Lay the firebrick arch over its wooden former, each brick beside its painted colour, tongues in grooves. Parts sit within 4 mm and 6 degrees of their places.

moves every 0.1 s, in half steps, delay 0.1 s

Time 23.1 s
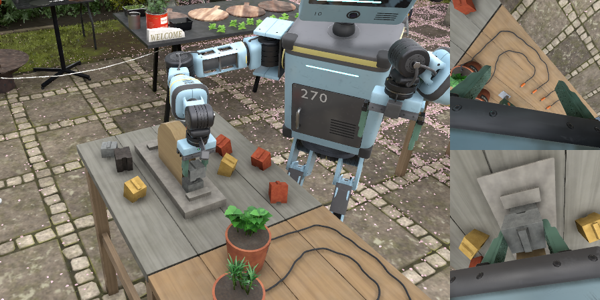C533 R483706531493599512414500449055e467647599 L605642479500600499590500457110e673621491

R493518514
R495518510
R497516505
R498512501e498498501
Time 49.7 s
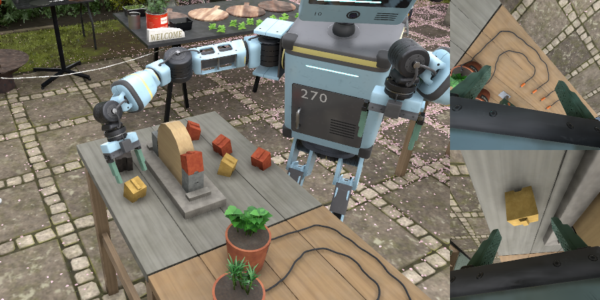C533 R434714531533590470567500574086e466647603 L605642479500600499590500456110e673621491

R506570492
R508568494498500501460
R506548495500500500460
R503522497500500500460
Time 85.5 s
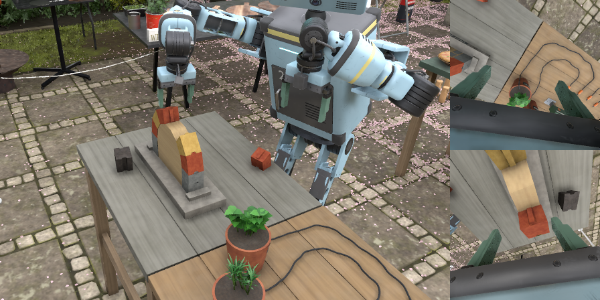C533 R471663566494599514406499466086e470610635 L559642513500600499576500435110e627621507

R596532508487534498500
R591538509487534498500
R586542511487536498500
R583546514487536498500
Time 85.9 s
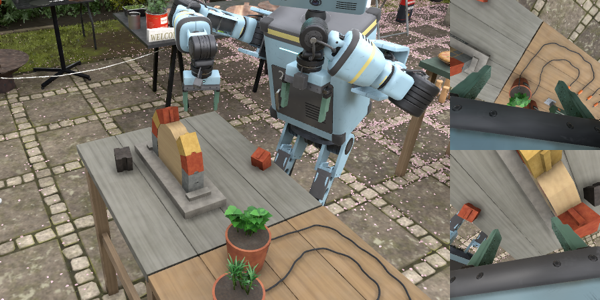C533 R491671567499600506400499491086e468611637 L559642513500600499576500435110e627621507

R578546515486536499500
R575548515487536500500e506494492
R575548515488534502500e510494484
R575550515487534503500e514502473
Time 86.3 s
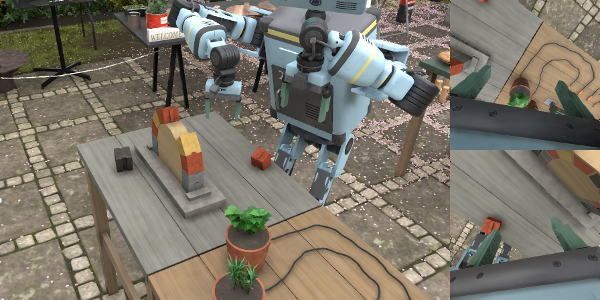C533 R509681571499600496402499518086e469611636 L559642513500600499576500435110e627621507

R577556516487536503500e519504463
R572558517487536503500e527504454
R572560517488536505500
R574564519490534506500
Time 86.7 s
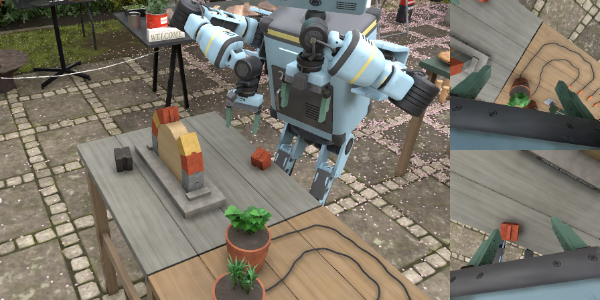C533 R525694575494599487410500544086e475612625 L559642513500600499576500435110e627621507

R568566521490532506500
R559566521491530505500
R545554519493522504500
R530540517494514502500
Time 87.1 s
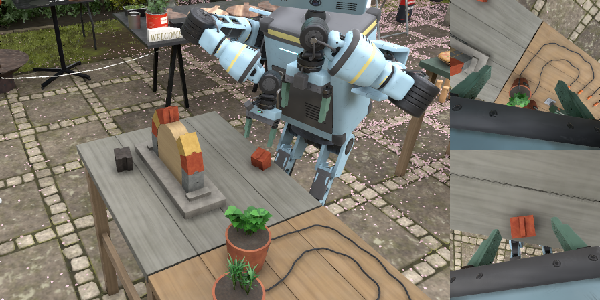C533 R540708579486598483422500563086e485619611 L559642513500600499576500435110e627621507

R513522510497508503500
hold
hold
hold
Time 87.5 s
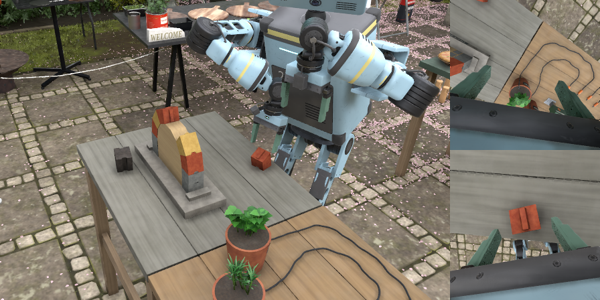C533 R542712581484597482426500567086e487621609 L559642513500600499576500435110e627621507

hold
R497528497e505514493
R495558494e507534486
R495572494e506548485
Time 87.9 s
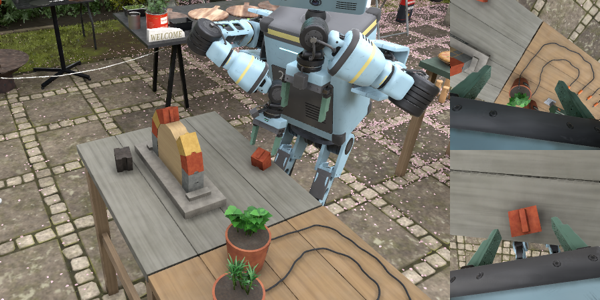C533 R542718580484597482426500567086e488625607 L559642513500600499576500435110e627621507

R496570495500500500460e505550488
R497546497500500500460
R499520498500500500460
R500506500500500500460
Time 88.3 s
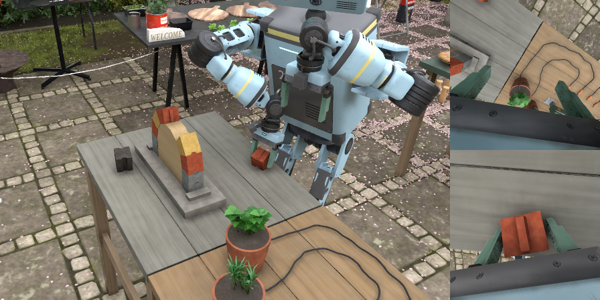C533 R541729579484597482426499567056e489633605 L559642513500600499576500435110e627620507

R500500500500500500460
R500500500500500500490
R500500500500500500490
R500500500500500500490
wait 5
R496476498
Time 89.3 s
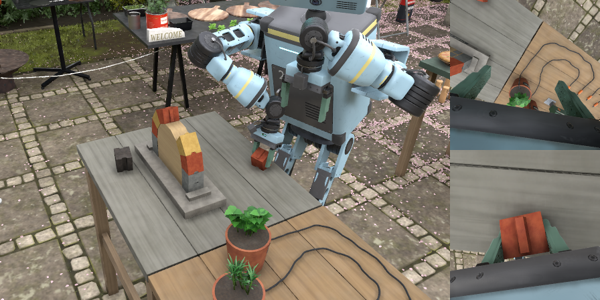C533 R541729579484597482426500567055e489633606 L559642513500600499576500435110e627620507

R489452496502502499500
R478440492505512496500
R470438489508524491500e469456534
R463442487509532489500e469462537
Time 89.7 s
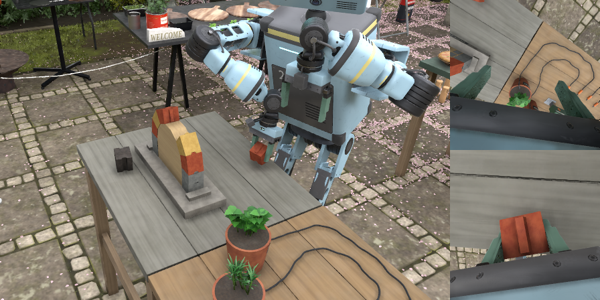C533 R538719578485598485430500571055e484624611 L559642513500600499576500435110e627621507

R461450488511534488500e467476538
R460456487510534487500e468484540
R460462487508534485500e470490539
R461462485507534486500
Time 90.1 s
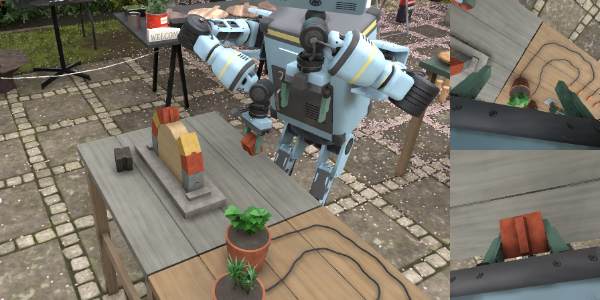C533 R529708575493600496451500587055e476620620 L559642513500600499576500435110e627620507

R463466487507534486500
R461468485506534485500
R461470485504534483500
R463470487503534485500
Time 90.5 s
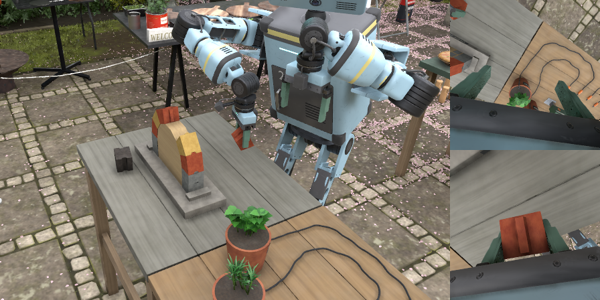C533 R520701572505600501475500597055e471621628 L559642513500600499576500435110e627621507

R463470487503534485500
R463472487500534484500
R461472485500534484500
R461472485499534483500
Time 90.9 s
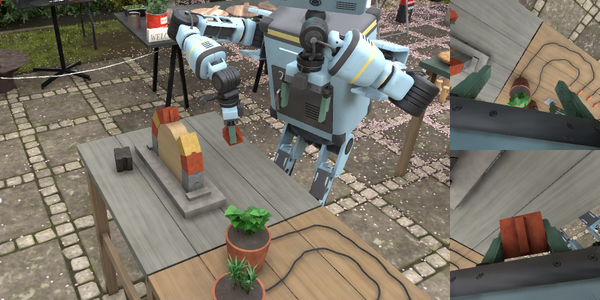C533 R512695569517599499501500600055e466622635 L559642513500600499576500435110e627621507

R461470485497534484500
R461470485497534484500
R461470485497534484500
R461470485494534484500
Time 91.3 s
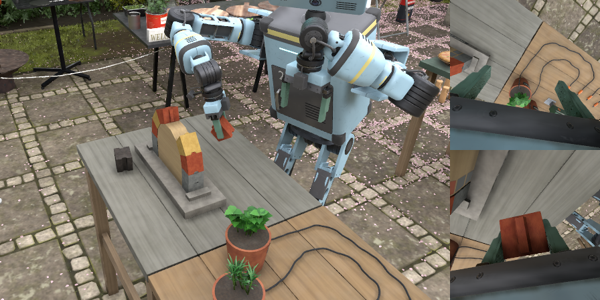C533 R503688566529595492527500596055e463623643 L559642513500600499576500435110e627621507

R461468485493534485500
R459466485491534487500
R458464481491534487500
R458466478491532487500e495494525
